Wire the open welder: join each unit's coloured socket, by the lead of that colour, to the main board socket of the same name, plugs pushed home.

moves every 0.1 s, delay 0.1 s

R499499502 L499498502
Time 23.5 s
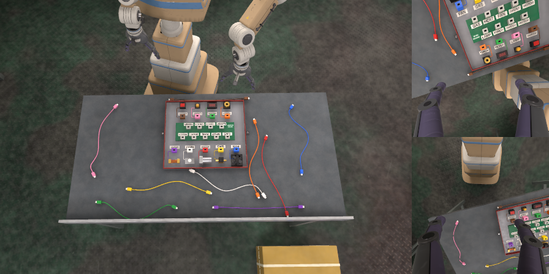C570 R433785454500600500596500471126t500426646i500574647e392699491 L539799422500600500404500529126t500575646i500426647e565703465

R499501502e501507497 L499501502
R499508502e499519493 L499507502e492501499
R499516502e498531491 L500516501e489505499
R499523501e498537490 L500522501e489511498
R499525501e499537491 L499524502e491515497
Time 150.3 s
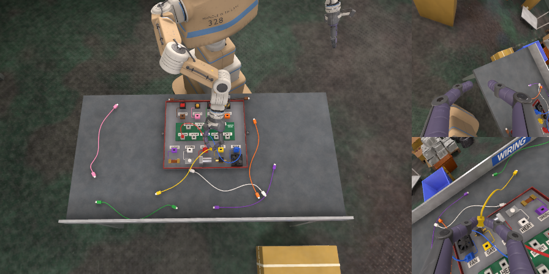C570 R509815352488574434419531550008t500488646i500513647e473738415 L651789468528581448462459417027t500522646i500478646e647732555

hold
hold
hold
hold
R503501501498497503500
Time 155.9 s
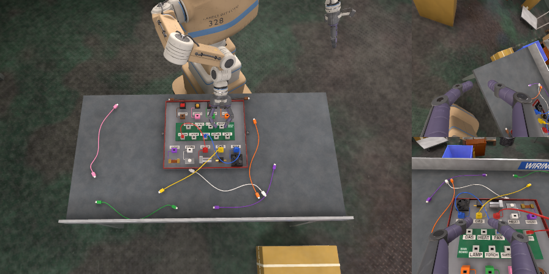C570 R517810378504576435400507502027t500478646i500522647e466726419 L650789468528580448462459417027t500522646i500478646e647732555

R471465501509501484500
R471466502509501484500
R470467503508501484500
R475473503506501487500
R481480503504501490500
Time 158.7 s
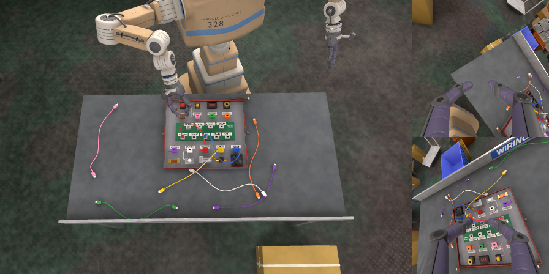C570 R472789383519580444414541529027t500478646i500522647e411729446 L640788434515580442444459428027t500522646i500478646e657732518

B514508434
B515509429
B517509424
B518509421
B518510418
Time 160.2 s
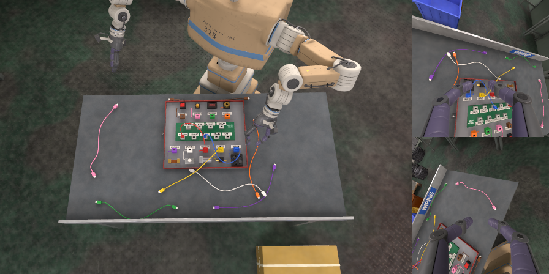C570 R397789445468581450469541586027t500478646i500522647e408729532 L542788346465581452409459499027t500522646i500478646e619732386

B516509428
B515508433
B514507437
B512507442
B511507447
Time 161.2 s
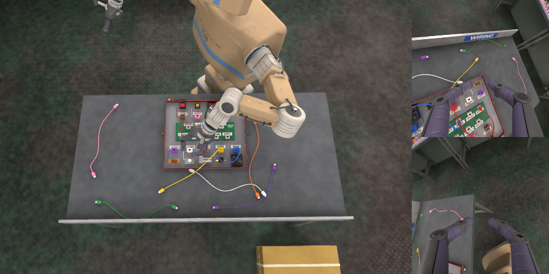C570 R387789487452581466503541591027t500478646i500522647e430729564 L483788341449580469415459534027t500522646i500478646e569732348

B503502487
B501501494
hold
hold
hold
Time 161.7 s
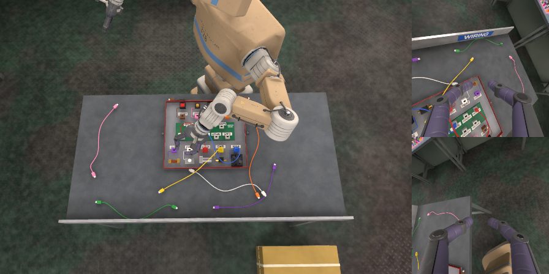C570 R387789490451581467506541591027t500478646i500522647e432729566 L479788341448580471416459536027t500522646i500478646e566732347

hold
L497503498502496501500
L492508495505492502500
L489511492508488503500
L487514490509485504500
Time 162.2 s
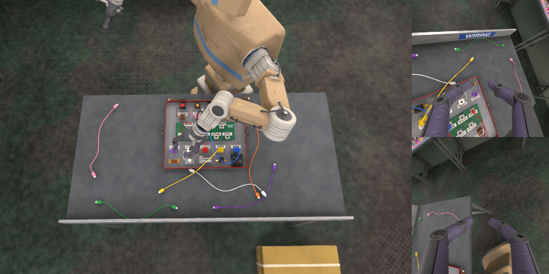C570 R387789490451581467506541591027t500478646i500522647e432729566 L476792339450581471414455524027t500522646i500478646e563733346

L487514490509485504500
L489514490510485504500
L491513490510484505500
L493513490509483505500
L494513491509484505500
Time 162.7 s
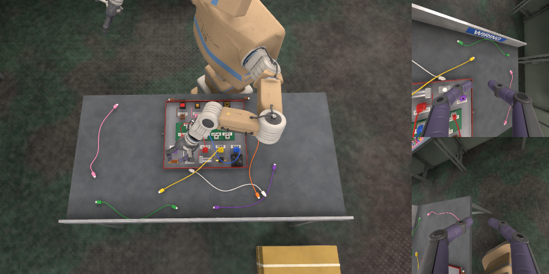C570 R387789490451581467506541591027t500478646i500522647e432729566 L470800333452583471416447489027t500522646i500478646e556737345

L495513492509484504500
L496512492508484504500
L495512492508484505500
L494513492509484505500
L494513492509484505500
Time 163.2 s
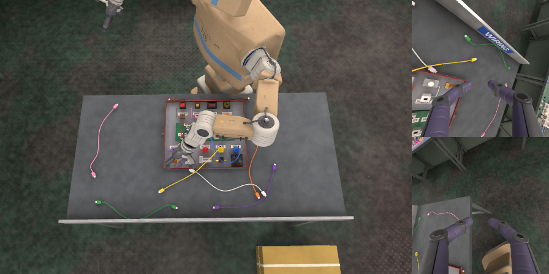C570 R387789490451581467506541591027t500478646i500522647e432729566 L467808329454584471428445457027t500522646i500478646e552741344

L494513493509484505500
L495513493509484505500e489504501
L495513494508484505500e489505501
L494513494508484505500
L494513494509484505500
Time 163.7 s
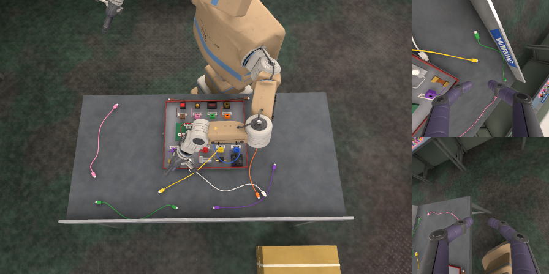C570 R387789490451581467506541591027t500478646i500522647e432729566 L463816325455585471450450430027t500522646i500478646e548745344

L494512494509484505500
L494513494509483505500
L494513494508484505500
L495514494508484505500
L495513495508484505500
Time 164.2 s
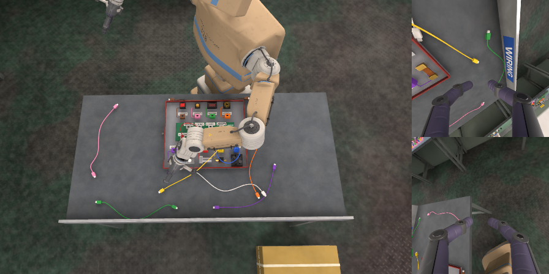C570 R387789490451581467506541591027t500478646i500522647e432729566 L460824321456585472479460411027t500522646i500478646e543751344

L495513495508484505500
L494513495508484505500
L494513495508484505500
L494513496509484505500
L495513496509484505500
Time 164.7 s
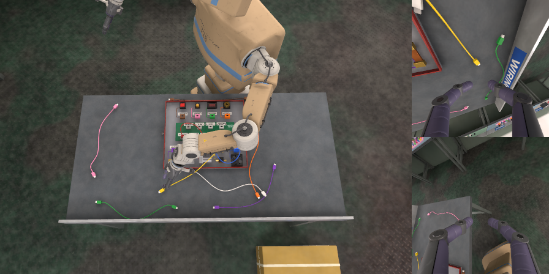C570 R387789490451581467506541591027t500478646i500522647e432729566 L456832318457586472510474404027t500522646i500478646e538757345

L495512496508484506500
L495513496508483506500
L496513495507484505500
L495513495508484505500
L495512496508485505500
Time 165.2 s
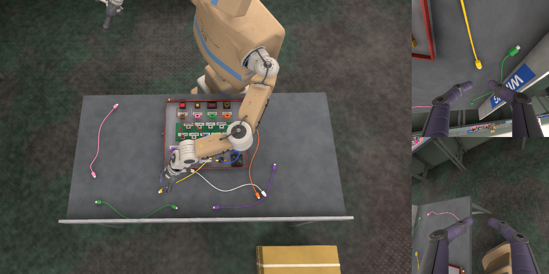C570 R387789490451581467506541591027t500478646i500522647e432729566 L453839315457586473540491409027t500522646i500478646e534763347

L496511497506486505500
L497507498504490504500
L500503499503495502500
hold
hold
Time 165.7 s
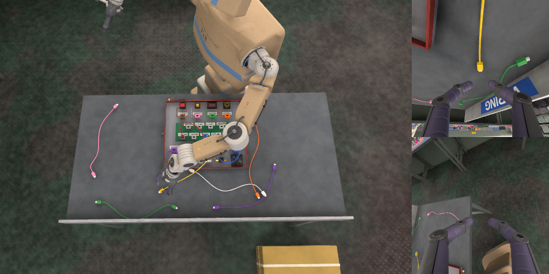C570 R387789490451581467506541591027t500478646i500522647e432729566 L451843314457586473554500416027t500522646i500478646e532767348

hold
L500509500500502500500
L500520500500503499500
L501525500500503499500
L501521500t500495500i500505500
L501514501
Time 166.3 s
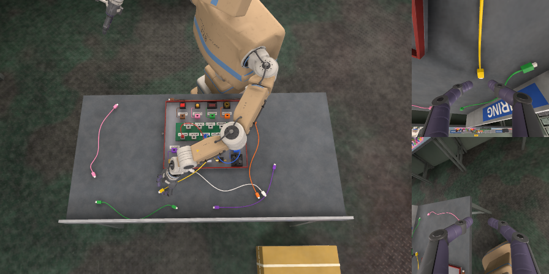C570 R387789490451581467506541591027t500478646i500522647e432729566 L451850313457587475551500414027t500522646i500478646e530771350

L502508501t500495500
L502503501t500495500i500505500
L501500501t500495500i500505500
Lt500495500
Lt500494500i500505500
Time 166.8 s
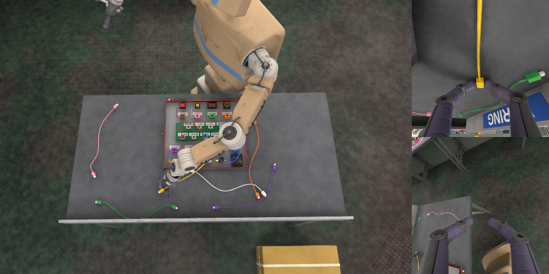C570 R387789490451580467506541591027t500478646i500522647e432729566 L451855313457587474551500414013t500515647i500486647e529773351

Lt500494499i500501500
Lt500489495i500514494
Lt500480489i500528484
Lt500473484i500538475
L501498503i500537476
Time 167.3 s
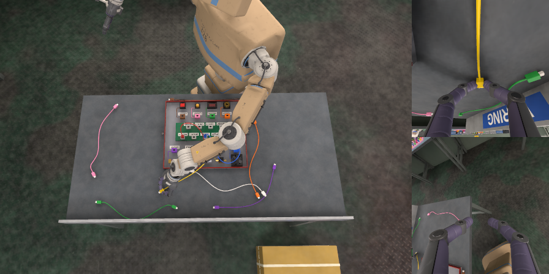C570 R387789490451581467506541591027t500478646i500522647e432729566 L451855313457587474551500414008t500512646i500488646e529774351

L504486504502500501500
L508472505504499501500t500477488i500534480
L518463511509498500500t500481491i500529485e516475488
L527460518514496499500t500479489i500532482
L533460522517495498500t500476487i500535478
